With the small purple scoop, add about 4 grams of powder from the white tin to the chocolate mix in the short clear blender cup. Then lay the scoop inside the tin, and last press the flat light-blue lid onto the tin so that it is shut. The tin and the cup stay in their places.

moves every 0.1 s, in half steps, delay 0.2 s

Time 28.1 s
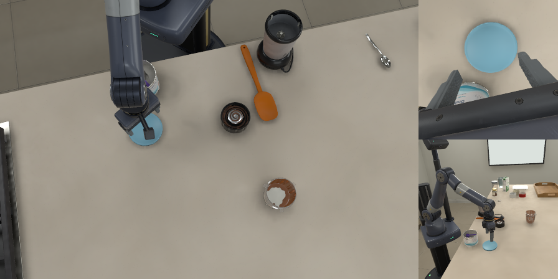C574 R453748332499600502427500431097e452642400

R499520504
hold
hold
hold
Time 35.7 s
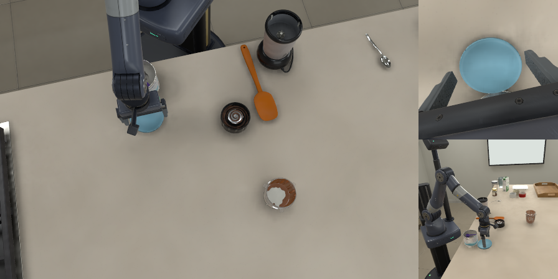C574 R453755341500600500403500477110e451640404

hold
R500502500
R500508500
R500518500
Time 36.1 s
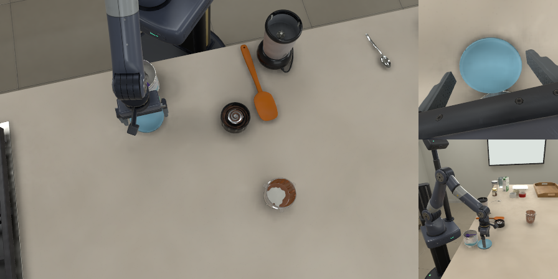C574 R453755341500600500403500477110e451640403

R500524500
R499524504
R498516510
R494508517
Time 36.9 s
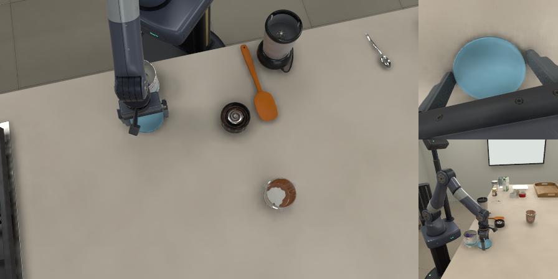C574 R452762343500600500403500477110e451641402

hold
hold
hold
hold
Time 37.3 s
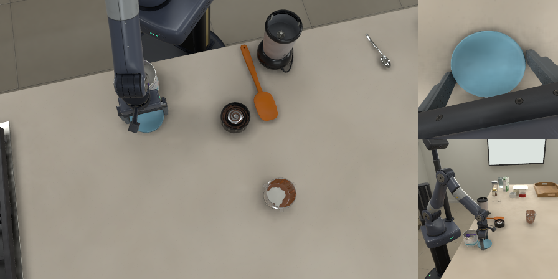C574 R452762344500600500403500477110e451641402

hold
hold
hold
hold
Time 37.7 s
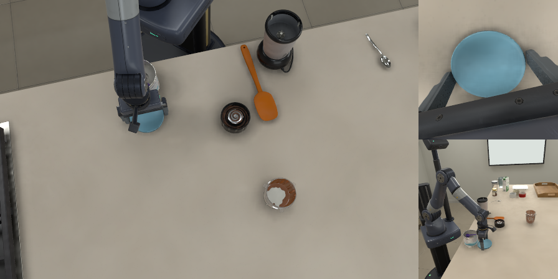C574 R452762344500600500403500477110e451641402

hold
hold
R499500504500500500460
R499500504500500500460
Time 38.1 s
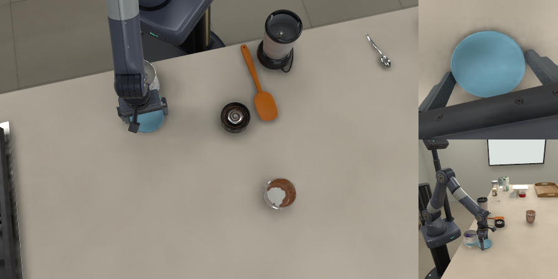C574 R452762344500600500403500477110e451641402

R500498502500500500460
R498498501500500500490
R498492500500500500490
R501482496500500500490
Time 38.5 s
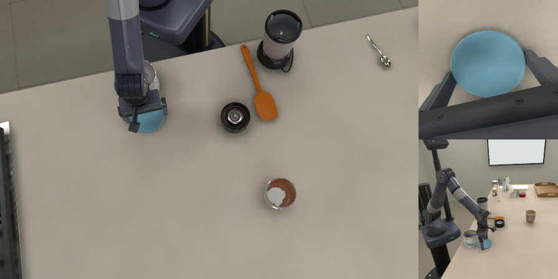C574 R452762344500600500403500477106e451641402

R501462494
R501434496
R499412496
R499406498
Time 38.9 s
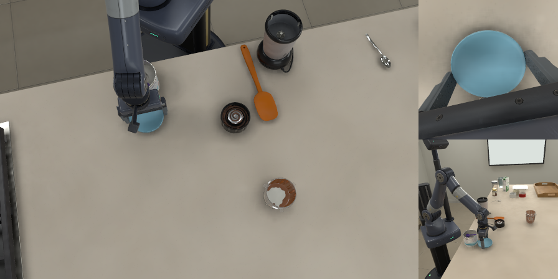C574 R452756343500600500403500477106e451638406

R498418508
R496438526
R493462548
R491486570
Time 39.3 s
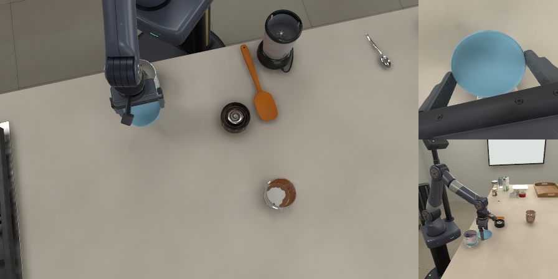C574 R452738344500600500403500477106e451632416

R490498576
R490502568
R494502552
R496500534
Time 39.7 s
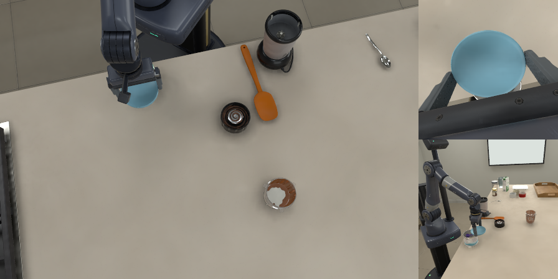C574 R450735358500600499403500477106e450627429

R498500518
hold
hold
hold
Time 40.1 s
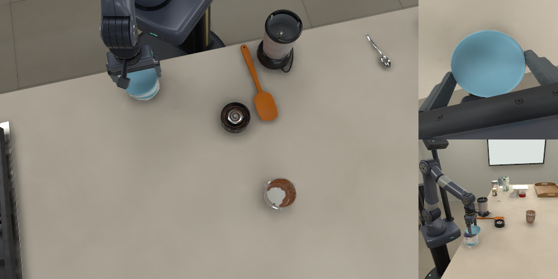C574 R450735364500600500403500477106e450626432

hold
hold
hold
hold
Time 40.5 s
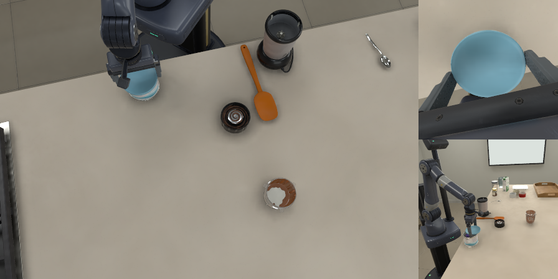C574 R450735364500600500403500477106e450626432

hold
hold
R496504509
R494510517
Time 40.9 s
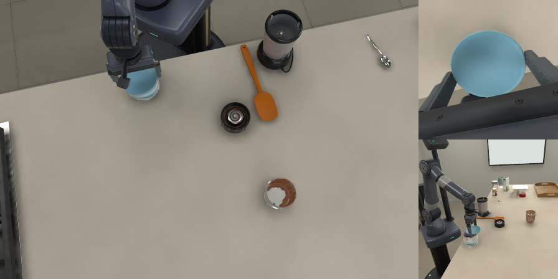C574 R450735364500600500403500477106e450626432

R491516527
R490522533
R494524525
R497524514
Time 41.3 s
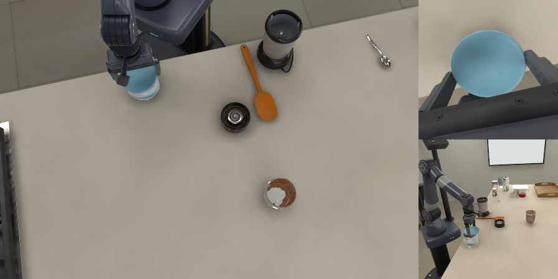C574 R449738368500600500403500477106e450626434

R499522504
R498518500
R500518500
R500520502
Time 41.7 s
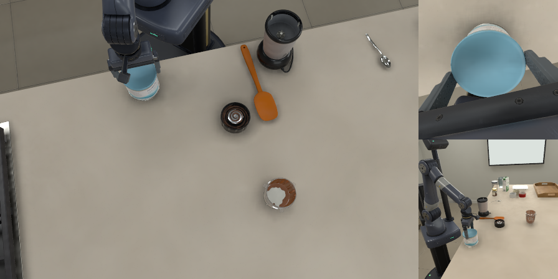C574 R448743370500600500403500477106e450626432

R500524502
R500522502
R499518504
hold
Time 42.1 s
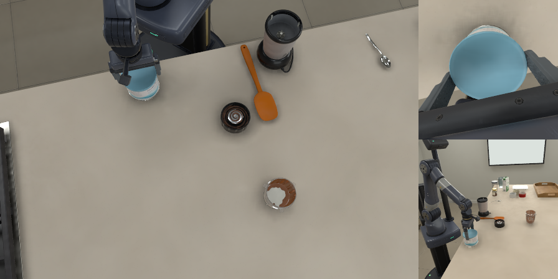C574 R448745370500600499403500476106e449627430

hold
hold
R499500504
R499490504
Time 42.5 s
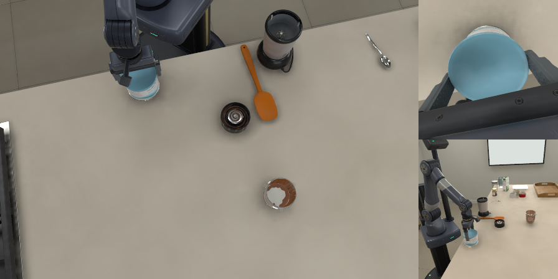C574 R448746370500600499403500477106e449627430

R500482502
R500480502
R500486502
R498490500
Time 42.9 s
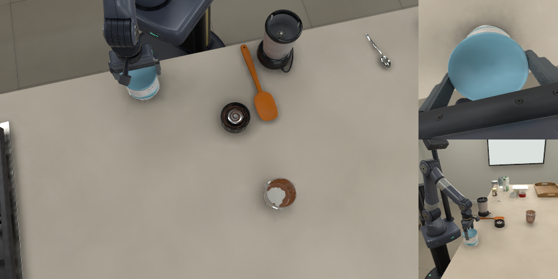C574 R448744370500600500403500477106e449626432

R498494500
hold
hold
hold
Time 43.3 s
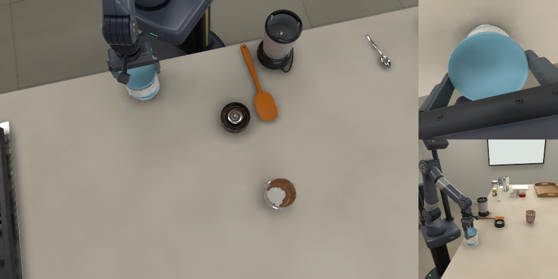C574 R448742370500600500403500477106e449626433

hold
hold
hold
hold
